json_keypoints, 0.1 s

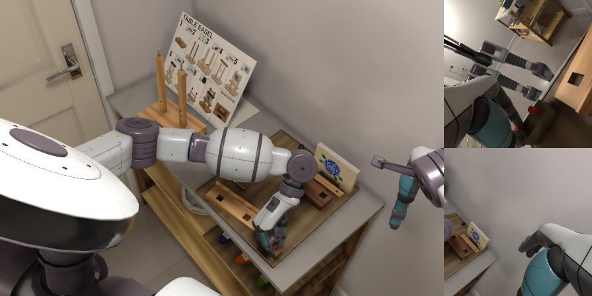R 576 -387 421, 0 0 -100, 100 0 0, 119, tips 21 -14 152, 30 130 154, 6 130 155. L 518 -153 61, -19 -38 -91, 89 -45 0, 0, tips 21 -44 152, 24 -72 154, 8 -55 85. Base. Camera -27 -307 1129, 55 34 -76, 52 -86 0
{"right": {"points": [575.7, -387.2, 541.5, 506.1, -387.1, 421.5, 645.1, -387.1, 421.4], "thumb": [21.3, -13.6, 151.9], "index": [29.9, 129.6, 153.6], "middle": [5.7, 130.3, 154.5]}, "left": {"points": [540.7, -108.4, 170.3, 527.1, -158.0, 61.4, 509.2, -149.0, 61.3], "thumb": [21.3, -43.9, 152.4], "index": [24.4, -71.9, 154.4], "middle": [8.3, -54.7, 84.8]}, "base": [0.0, 0.0, 0.000]}

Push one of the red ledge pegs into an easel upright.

{"right": {"points": [575.8, -387.2, 541.4, 506.2, -387.2, 421.4, 645.2, -387.2, 421.3], "thumb": [21.2, -13.5, 151.9]}, "left": {"points": [540.7, -108.4, 171.8, 527.1, -158.0, 62.9, 509.3, -149.0, 62.8], "thumb": [22.5, -54.5, 149.3], "index": [26.0, -61.7, 151.2], "middle": [8.8, -54.7, 81.3]}}
